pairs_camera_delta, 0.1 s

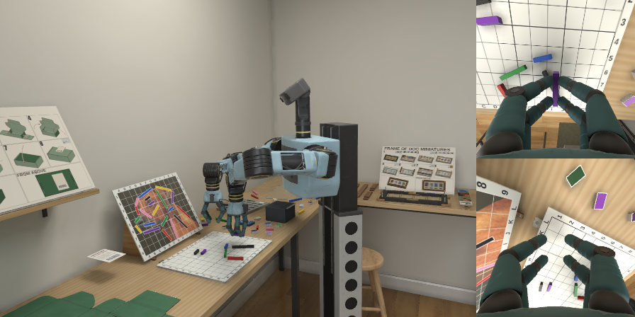R -107 269 1587, 3 99 14, 100 -3 -6, 25, tips 19 -20 131, 19 21 131, -19 20 131, -19 -20 131. L -2 301 1454, 5 99 15, 44 -15 88, 5, tips 19 11 131, 19 -10 131, -19 -11 131, -19 10 131. Base. Camera 585, -4 -99 -15

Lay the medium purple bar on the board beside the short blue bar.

R: position x=+26 y=-13 z=+78 rotation rx=+0.3 ry=-2.9 rz=-1.2 grip=+1 index index_x=+0 index_y=+0 index_z=+0 middle middle_x=+0 middle_y=+0 middle_z=+0 ring ring_x=+0 ring_y=-1 ring_z=+0 | L: position x=-40 y=+0 z=+35 rotation rx=+1.1 ry=+21.4 rz=+3.6 grip=-5 thumb thumb_x=+0 thumb_y=-5 thumb_z=-1 index index_x=+0 index_y=+8 index_z=-3 middle middle_x=+0 middle_y=+7 middle_z=-2 ring ring_x=+0 ring_y=-7 ring_z=-2 | base forward=+0 left=+0 turn_left=+0.0
